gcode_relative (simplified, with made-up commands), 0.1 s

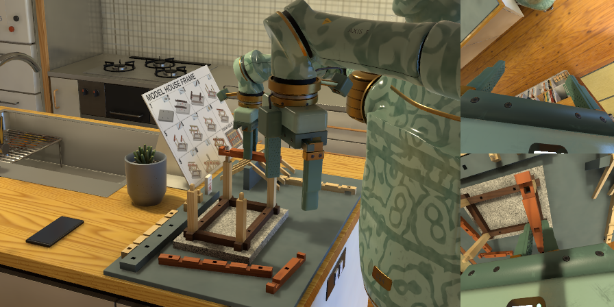R 200 -517 184, 1 0 -100, -69 -72 0, 18. L 398 116 379, 0 0 -100, 0 100 0, 110. Base. Camera 771 872 732, -33 -88 -34, -94 35 1

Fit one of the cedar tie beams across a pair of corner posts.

T1 G91 G1 X-0.5 Y-0.3 Z-2.2 A0.0 B0.0 C0.0 S0.0
